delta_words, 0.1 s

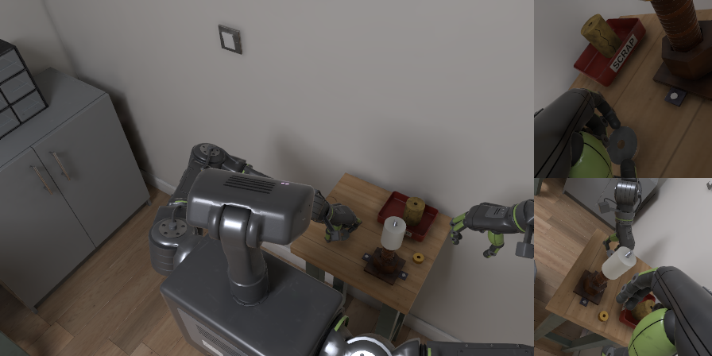R 407 879 561, 1 100 1, -77 0 63, 52, tips 15 13 124, 24 80 125, 6 81 125, -10 40 66, -22 39 60. L 151 1116 761, 0 100 0, -89 0 -45, 24, tips 16 -20 107, 16 -73 108, 6 -44 66, -10 -42 59, -22 -41 53. Base. Camera 1146, -5 74 67, 100 7 0

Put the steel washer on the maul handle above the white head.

R right 0t500500500i500500500m500500500r500500500l500500500 L right 2 up 8 near 2 close 15t500496499i501505499m500499499r499500499l500499500 B500500500
